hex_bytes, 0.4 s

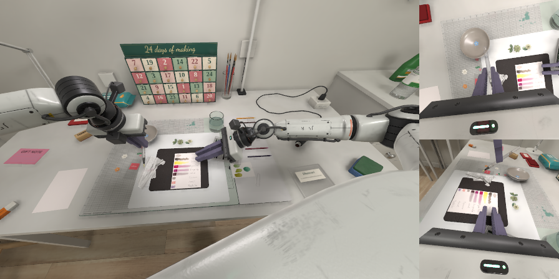R -40 456 313, -83 56 -2, -2 0 100, 14. L -244 390 321, -2 94 34, 100 -1 6, 12. Base. Head -22 49. Camera 483, 0 75 66, 100 0 0

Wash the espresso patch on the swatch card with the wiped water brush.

800800800800800800E397D37E088E80B80380CEDE800800800800800
